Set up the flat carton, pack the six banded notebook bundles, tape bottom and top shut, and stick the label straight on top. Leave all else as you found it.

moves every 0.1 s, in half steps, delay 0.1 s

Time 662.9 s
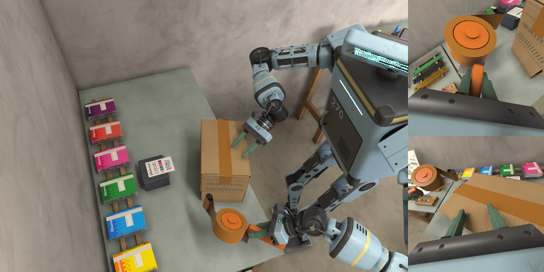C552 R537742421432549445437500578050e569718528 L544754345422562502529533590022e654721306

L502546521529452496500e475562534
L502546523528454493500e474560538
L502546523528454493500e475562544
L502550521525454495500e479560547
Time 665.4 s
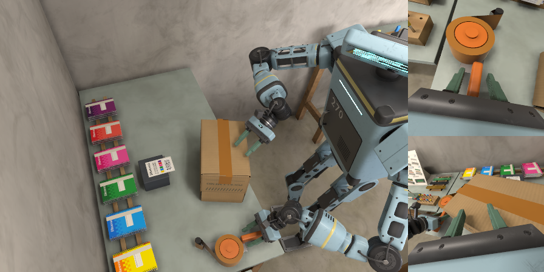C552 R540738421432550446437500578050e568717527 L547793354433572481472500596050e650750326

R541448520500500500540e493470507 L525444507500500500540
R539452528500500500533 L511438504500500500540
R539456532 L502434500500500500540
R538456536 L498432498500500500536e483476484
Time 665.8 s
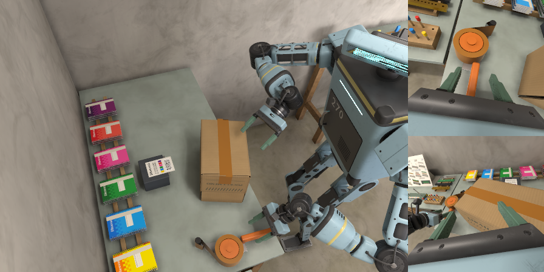C552 R550727426432550446437500578100e567712529 L552780355433572481472500596071e652747322

R531466529 L498448500e484480487
L498474500
R502500502
hold
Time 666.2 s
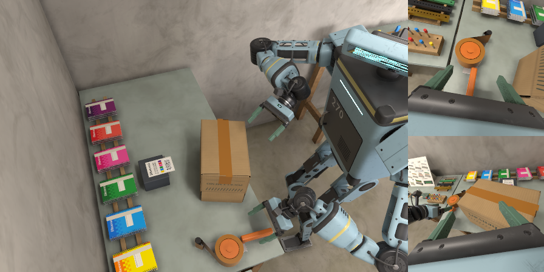C552 R555722430432550446437500578100e567708532 L552771355433572481473500596100e650743320

L500500500
hold
hold
L502500498
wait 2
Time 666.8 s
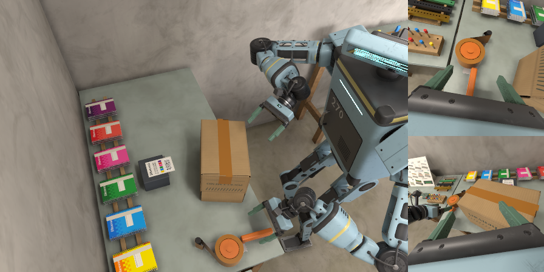C552 R555722430432550446437500578100e567708532 L552771355433572481473500596100e650743319

hold
B503498501
B511493506
B522486512
B533478518
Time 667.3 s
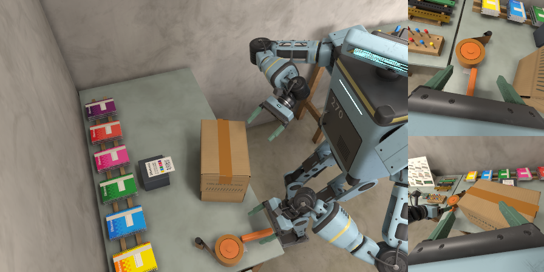C552 R553721430433549445436500577100e561708532 L551771355433571480472500596100e647743321

B541473522
B546470525
B549469526
B547469525
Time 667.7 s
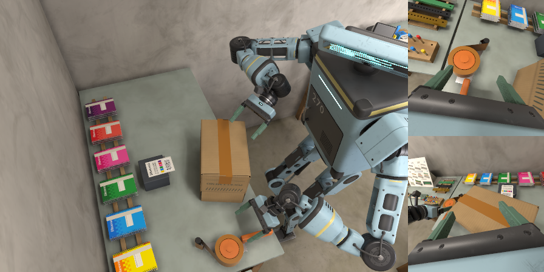C552 R533722432437550440431500573100e534708534 L536771356435572476465500594100e635743330

R500500498 B543472523
B536477519
B527483515
B516490509
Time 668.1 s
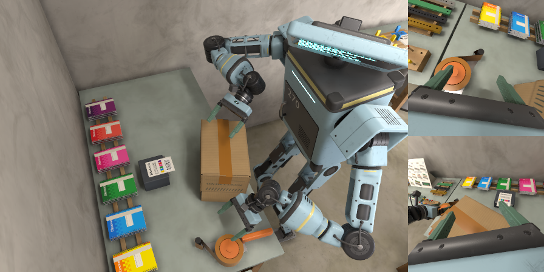C552 R516722432441550437427500569100e515708534 L524771357436572472460500591100e626743335

hold
hold
hold
hold
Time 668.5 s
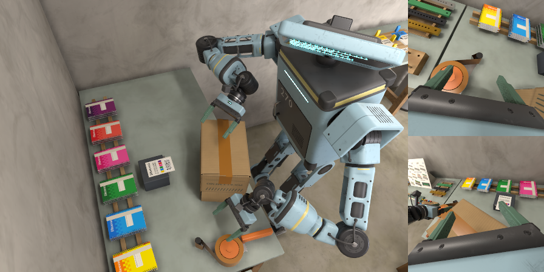C552 R512722431442550436426500567100e509708533 L521771356437572471458500591100e623743336

hold
hold
hold
hold
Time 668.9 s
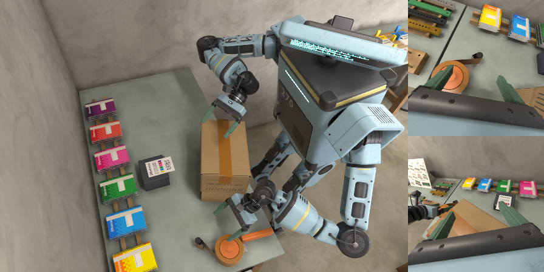C552 R512722431442550436426500567100e509708533 L521771356437572471458500591100e624743336

R501502535505498473500 L502502509519490485500
R503502570508494447500 L502502519539482469500
R505498587510492437500 L503498527546480462500
R510498585509492434500 L506500530546480462500
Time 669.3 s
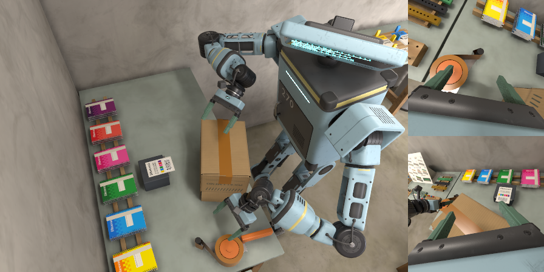C552 R513722438453562437426512566100e510706543 L522771358447582478452492587100e619744337

R512494582507496434500 L507498528546478462500
R511492582505498434500 L507498528546478462500
R509492581501500435500 L504496529546478464500e452498517
R508490583497502432500 L504494531548478465500e459482502
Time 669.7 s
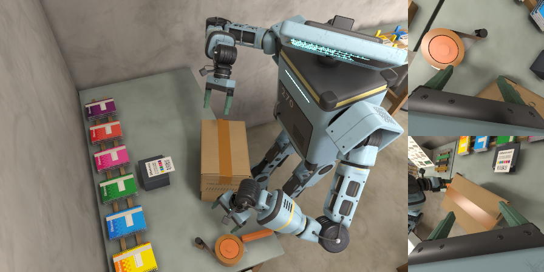C552 R515721456490579439437542565100e519701563 L523771364474596503435480574100e607745342

R511486582497504434500 L504492529548478465500e466468485
R509484579497506434500 L505492527548478465500e473466482
R507484577494510436500 L502494529547480466500e478474490
R505484576492512435500 L500492533549480469500e482486499
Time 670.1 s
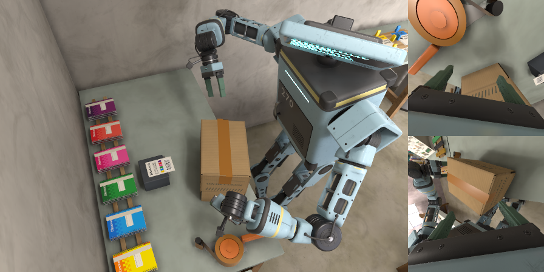C552 R517718476530571436471571564100e532700580 L524769371499592539417477551100e598738340

R508496565492516435500 L502496533551478469500e486504511
R510510545494520438500 L500494533553478470500
R514534513493524442500 L498494530552480472500
R517556485493528442500 L498494530552482472500
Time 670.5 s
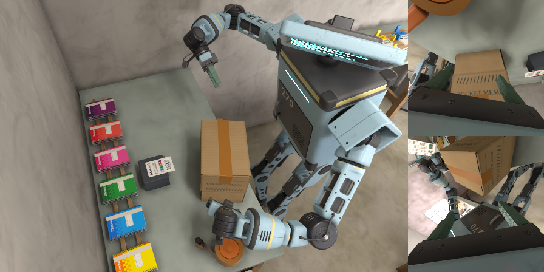C552 R519718488548547426515578560100e541701588 L524767378509569571406483529100e595741344

R518566473495532442500 L496492530554482474500
R514568470497534444500 L494490529556480476500
R514570470498536447500 L495490527556480476500
R514570472500536449500 L495492526551482477500
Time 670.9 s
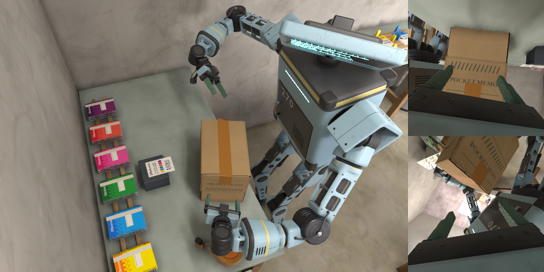C552 R522732482544524414560564548100e545706589 L523765384508533594401493511100e594747350

R511560476500534457500 L497494516531490486500
R506550479501528465500
R505546483502526468500e518530501
R506554481505530466500e528544501
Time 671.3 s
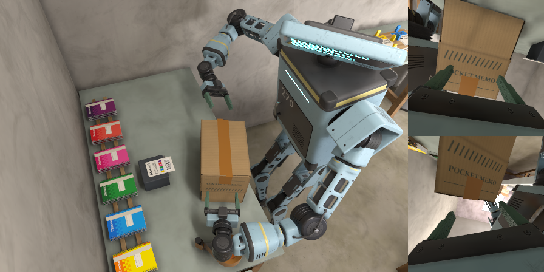C552 R524743477530513406584544533100e547710590 L522764387504514599400500504100e594749353

R507560477507534463500e536552503
R509568475508538457500e539556499
R509574475509542455500e545562497
R506558481507534465500e540550496
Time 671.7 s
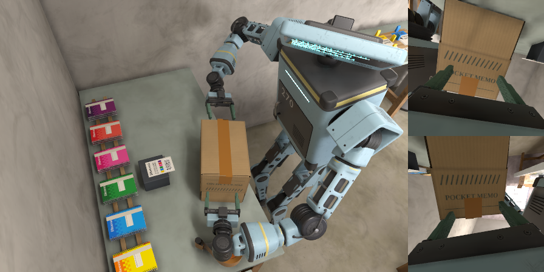C552 R525758472506512401599512507100e557724589 L522764387504514599400500504100e594749353

R503530493505516483500e521524498
R500506498503504496500e506504499
Re500498500
L500500500502500500500
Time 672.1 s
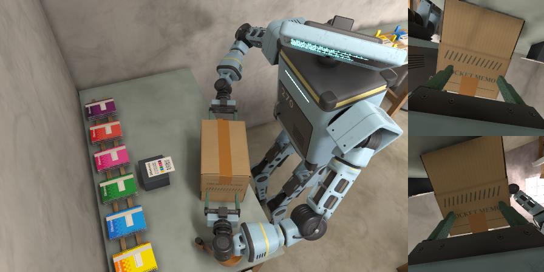C552 R526764470496514401600500496100e559727589 L522764387504515599400500504100e594749353

L500502500
hold
hold
hold
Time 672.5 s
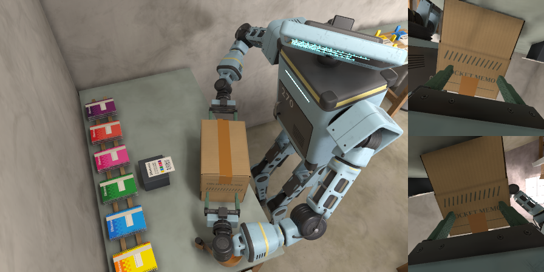C552 R526764470496514401600500496100e559727589 L522764387504514599400500504100e594749353

hold
hold
R500498500
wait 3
R501522484 L506518522
R500542467e508556471 L510532541
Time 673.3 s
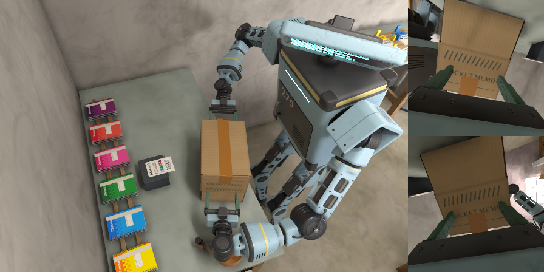C552 R526764470496514401600500496100e559727589 L522764387504514599400500504100e594749353

R501536465 L508530542
R499516473 L502512529
R499504484 L501502515
R500502490500500500500 L502502511
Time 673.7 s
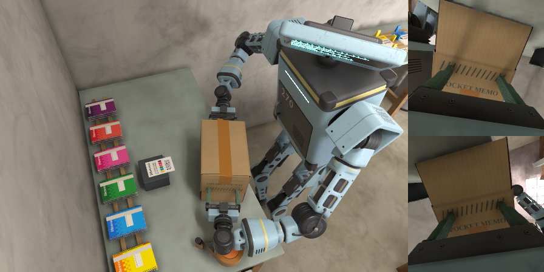C552 R526770464496514401600500496100e560736584 L524769394504514599400500504100e597753356

hold
hold
R500478492500500512500e506504499 L500476510502500513500
R496456491497498526500e512504502 L502454509503498525500
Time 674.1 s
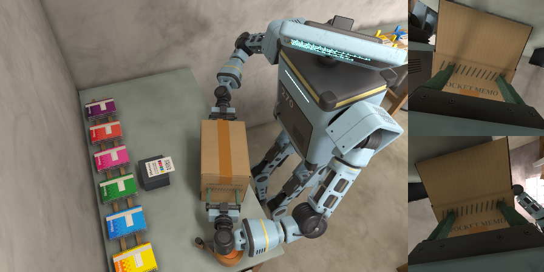C552 R525770464496514401600501496100e561737584 L524769394503514599400499503100e598753356

R494456491497496538500e513510498 L505458507504498540500
R494474491499494549500e512516492 L507476507503496547500
R494482491498494553500 L507486507502496553500
R492482490497494555500 L505484507502496553500
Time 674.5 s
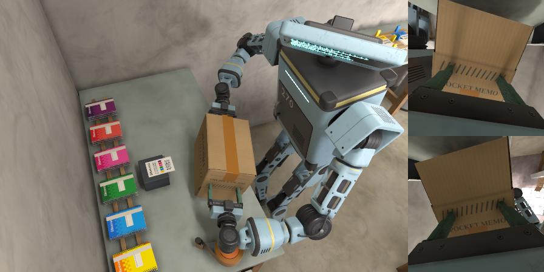C552 R524762463496511401595531500100e564739583 L525761393496512599405469500100e603755355

R492486490498492553500 L507488507502498553500
R492486488496492552500 L507488507500498553500
R494490489496492554500 L507490507500496553500
R494492489496492554500 L507494507497498555500
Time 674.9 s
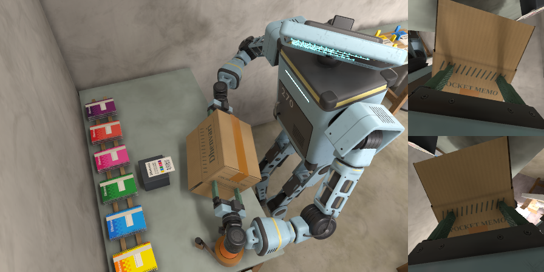C552 R522760463497508400579561503100e566742581 L526759393490508599421439497100e607757357

R494498489496492554500 L506498509498498553500
R494502489496492554500 L506502509496498552500
R496502489494492554500e507528475 L504504509496498552500
R496502489494492554500e503526472 L504504509496498552500
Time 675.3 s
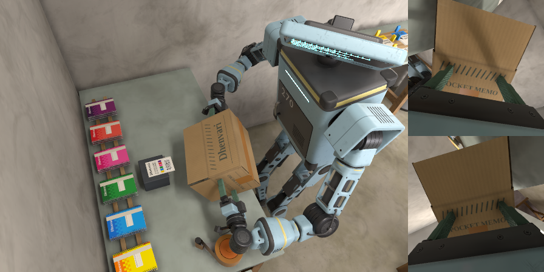C552 R520759462500504400545589503100e570750576 L527758392483504598455411496100e611761361

R494502489496492554500 L506504509494498552500
R494502489494490554500 L507504507494498552500
R494506487494488554500 L506506509492498551500
R494504487494486552500 L504504509492502551500
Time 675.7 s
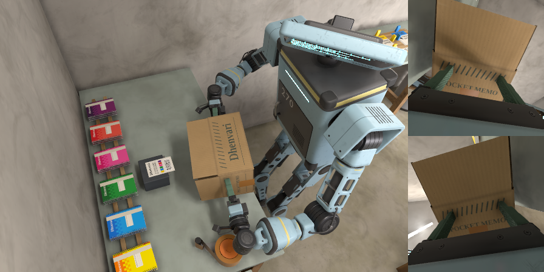C552 R519760461505500400512599501100e571754571 L529759392480501598488401498100e613763363

R494502487494484550500 L504504509490506549500
R494504487496480550500 L502504509488508549500
R494504489496480550500 L502504509486510548500
R496504489498480551500 L505504507485510548500
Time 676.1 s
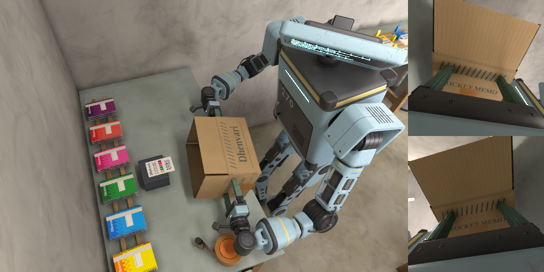C552 R517761460518500402471595494100e566758563 L530760392484500599529404505100e611763365

R496502489500480551500 L505502507483510548500
R496504489500480551500 L505504507481510547500e500490478
R496504489500480551500 L505504507477508546500
R496506489500482551500 L505506505477506546500
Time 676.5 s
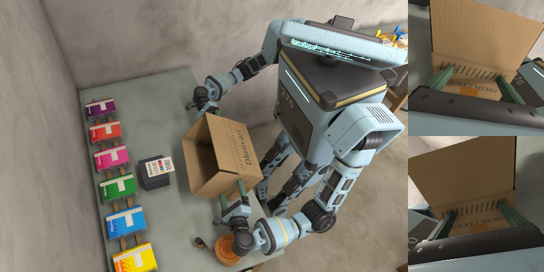C552 R515762460531507405439578486100e559758559 L531761391489508599561422513100e611762361

R496510489502484551500 L505512507475506546500
R496520491502484551500 L505520507475506546500
R496522489502486551500 L505524507473504546500
R496522489502488553500 L505524505473502546500
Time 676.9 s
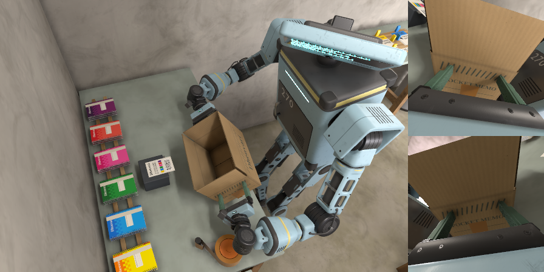C552 R513765459537521409417550478100e554757556 L532764391487521597583449522100e613762361

R496524489502488553500e488494500 L505524505471500545500
R496524489500490551500e491494502 L505524507471498543500
R496528489501492549500e500498502 L503530507470498541500
R498532491501494545500 L503534507471498535500
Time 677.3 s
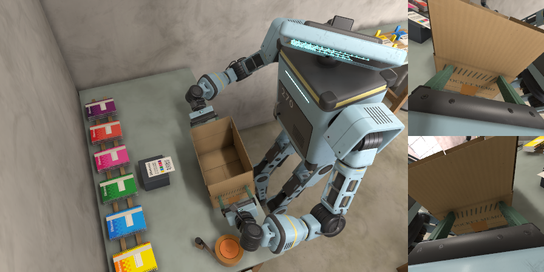C552 R512770458533536413406516471100e552756557 L534769390477536591594484530100e620763361

R502528492502496529500 L503528507482500521500
R503520493 L501522506493500507500
R503516493502500502500 L497518506496500501500
R503516493502500500500 L497516506
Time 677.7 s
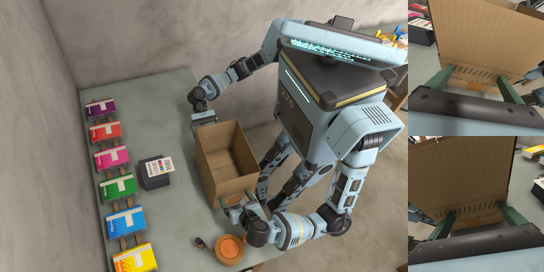C552 R511775458528543414405500469100e553756557 L534775390472543586595500531100e624764362

R505508493502500500500 L498510508
hold
hold
R503500493
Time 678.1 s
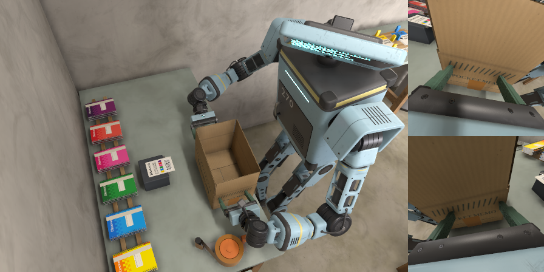C552 R511777458528544415405500469100e553756557 L534776390472544585595500531100e624764362

R502500492 L497502507
R496500491 L491502504
R490500488 L483502503
R486502487 L480502500
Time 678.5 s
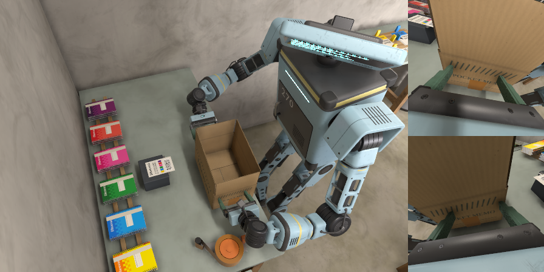C552 R509777458528544415405500469100e552756556 L533777390472544585595500531100e622764362

R486502487 L480502500
R492500488
R499500494 L495500503
R498500508 L502500492
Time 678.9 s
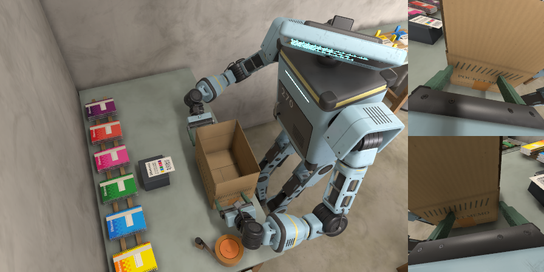C552 R507777457528544415405500468100e551756554 L530777389472544586595500531100e620763361

R493492523498502500470 L507494475500498500466
R488458530 L511464455495496503500
R488422528499500504500 L511432445490492508500
R489402524498500512500 L497424442480484519500
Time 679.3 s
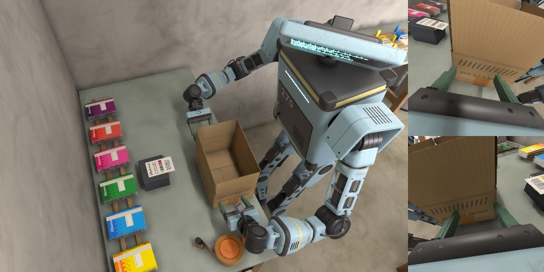C552 R505769462527544414405499469070e550753558 L532769381468546583594504534070e622761357

R489400524494502519500 L477436440468476528500
R486400520488504528500 L444454444461472531500
R481402513487504536500 L415472447459470531500
R474402497488504540500 L398482447457470530500e458500506
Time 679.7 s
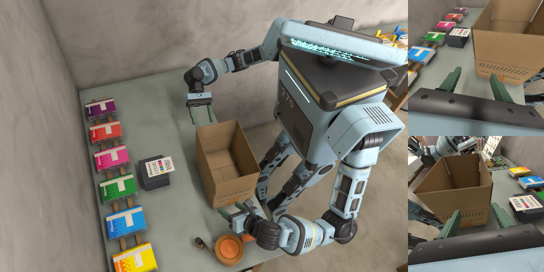C552 R503747466516543411407478472070e548748565 L521759369443555561582534546066e622758353

R469402482490504541500 L392486448455472530500e451500513
R469404471490504539500 L394488449454472526500e447498512
R468406467492504541500 L394486447453470523500e443496511
R466408465494506542500 L396486447451470521500e438494516
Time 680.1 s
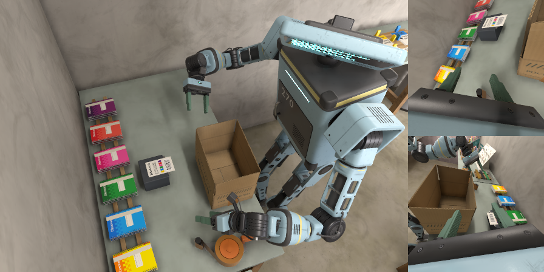C552 R496726461501539408417448477070e540744562 L499756357422557527562564545066e610758355

R466406467494506540500 L398484447451470519500e435492522
R466404467496506540500 L398484447450470517500e427488529
R468408465498506540500 L400488450449470512500e422486536
R468406467500508541500 L400482450449470510500e417480541
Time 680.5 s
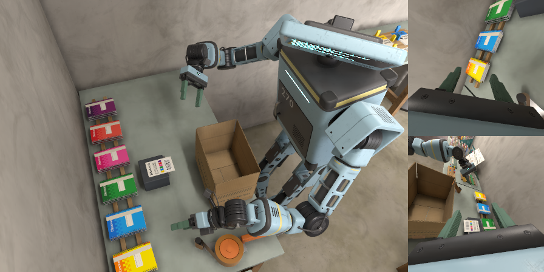C552 R489706454485535408436425482070e529737554 L477752346414549489545585529066e595755360

R466408467500508541500 L407482453451470509500
R465406469500508541500 L442490472471480504500
R469412470503508537500 L481498492489494502500
R483444480502506523500
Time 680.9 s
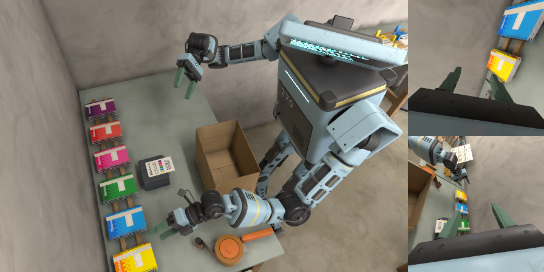C552 R482686447470530409460410484070e519727545 L464749339415541467538591515066e584751366

R495480493500502508500
hold
hold
hold
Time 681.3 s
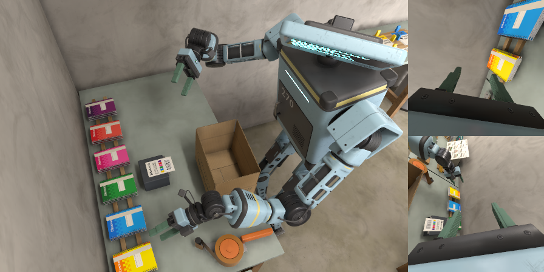C552 R481684446468529410463409484070e517726544 L464750339415540467538591515066e584752366

L500500500
Le500496492
Le506486469
Le509476453
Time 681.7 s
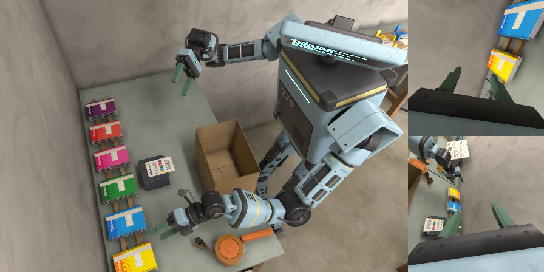C552 R481684446468529410463409484070e517726544 L464750340415541467538591515066e584751366

Le508470449
Le508468451
Le505466452
R500500500 Le503462456
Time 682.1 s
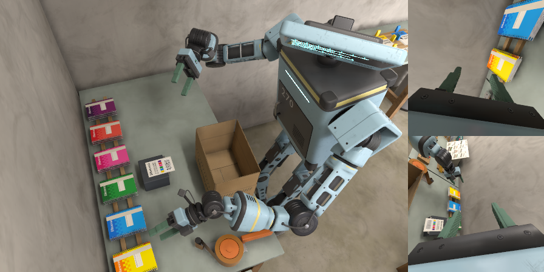C552 R481684446468529410463409484070e517726544 L464750339415541466538591515066e586744353

Le502460458
Le499458461
Le499458465
Le498456469
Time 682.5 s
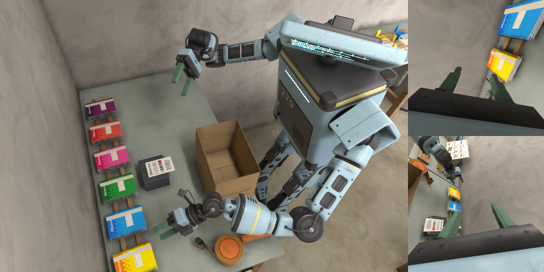C552 R481684446468529410463409484070e517726544 L464750339415540466537591515066e587735345

Le496456471
Le495456473
L500502500e494458476
Le495466485
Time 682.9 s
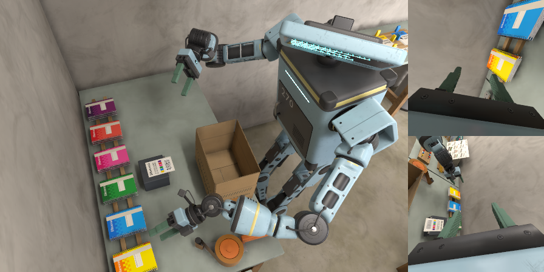C552 R481684446468529410463409484070e517726544 L464750339415541466538591515066e586728340

hold
L500500500
hold
hold
hold
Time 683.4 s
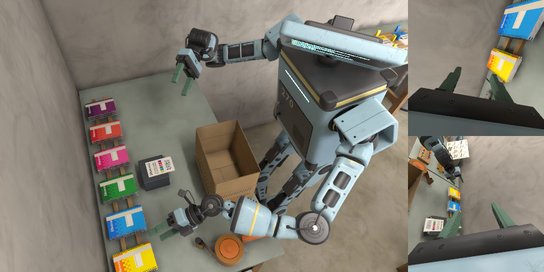C552 R481684446468529410463409484070e517726544 L464750339415541467538591515066e585724338

R498510500 L500512500
R496528499500500498500e492516509 L502534500500500498500e500538500
R494548499501500496500e481532515 L502554502501500496500e498570498
R494560499501500496500e477544514 L502566502501500496500e499588496
R500548500e481542515 L498546500e499580496
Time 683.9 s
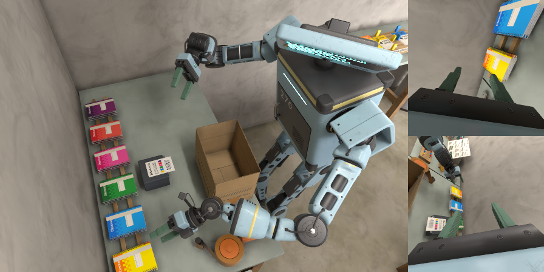C552 R480691446469530410461410483070e517730546 L465758340416543467540590516066e585732338

R504542501e484540511 L500542498e499572496
R504538501e482540507 L500538500e499566496
R502530500e481536502 L498528500e497560495
R502534500e483536503 L498530500e496560497
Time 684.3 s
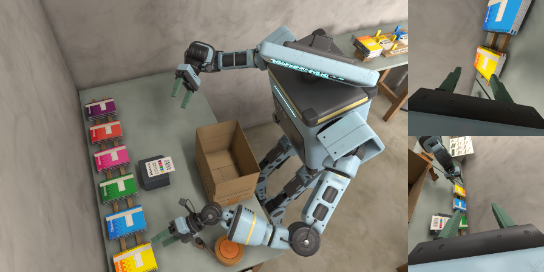C552 R480702446469530410461410484070e512741548 L465769339416543467540590516066e585751337

R502534500500500502500e485536503 L500532500500500502500e498560498
R502534500e487536506 L498530500e498560500
R502530500500500502500e487532506 L498528500e498558502
R502522500500500502500e485526503 L498520500500500502500e496554501
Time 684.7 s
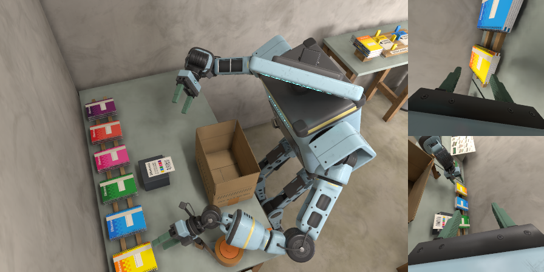C552 R481710446468530410461409484070e509749549 L464776339415542467539591516066e585764337

R502508500e489512504 L498506500e497538504
R502500500e495500505 L498496500e497518504
L500496500500498502500e500504502
Le502502500
